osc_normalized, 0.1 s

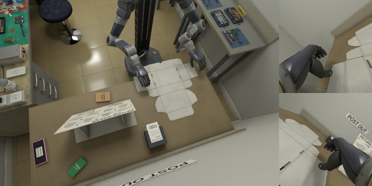R 598 -221 71, 48 11 -87, 85 18 49, 61, tips 15 9 125, 21 84 126, 4 84 125, -12 85 122, -28 87 109. L 594 192 72, 49 19 -85, -80 -29 -53, 60, tips 15 -9 124, 21 -84 125, 4 -84 125, -12 -85 122, -27 -87 110. Base. Camera 985 -416 983, -33 13 -94, 29 96 3

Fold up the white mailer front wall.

[-0.009, 0.001, 0.006, 0.000, 0.000, 0.000, -0.26, 0.000, 0.000, 0.000, 0.000, 0.000, 0.000, 0.000, 0.000, 0.000, 0.000, 0.000, 0.000, 0.000, 0.000, 0.000, -0.009, 0.001, 0.006, 0.000, 0.000, 0.000, -0.25, 0.000, 0.000, 0.000, 0.000, 0.000, 0.000, 0.000, 0.000, 0.000, 0.000, 0.000, 0.000, 0.000, 0.000, 0.000, 0.000, 0.000, 0.000]
